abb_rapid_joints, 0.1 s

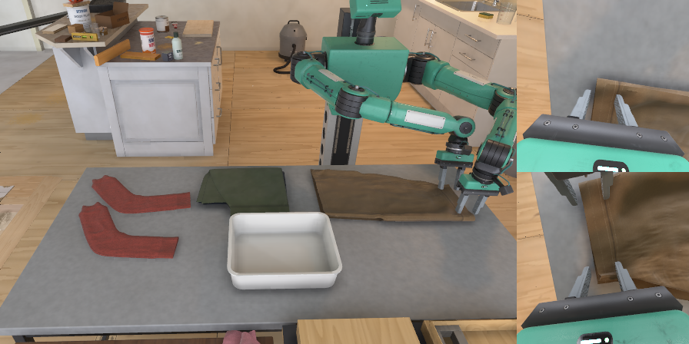R joints 92 -15 -100 67 -105 83 -97, 603 218 25, 34 -8 -94, 0 -100 8, 46. L joints 89 30 -92 67 93 -85 -144, 738 219 30, -1 -7 -100, 0 -100 7, 46. Torso joints 507. Base. Camera 1707 -474 815, -83 2 -55, 2 100 1
T_ROB_R: MoveAbsJ [92.0,-15.2,-99.9,66.6,-105.1,83.1,-96.7], vmax, fine, tool0;
T_ROB_R: g_MoveTo 45.9;
T_ROB_L: MoveAbsJ [89.0,30.3,-92.2,66.7,93.4,-85.0,-143.9], vmax, fine, tool0;
T_ROB_L: g_MoveTo 45.6;
Set_torso [506.9];
Set_base [0.0,0.0,0.0];

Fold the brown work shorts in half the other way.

T_ROB_R: MoveAbsJ [92.1,-15.0,-99.9,67.7,-105.1,83.4,-95.8], vmax, fine, tool0;
T_ROB_L: MoveAbsJ [88.5,30.7,-92.0,67.1,93.2,-84.1,-143.9], vmax, fine, tool0;
Set_base [-0.2,0.1,0.0];
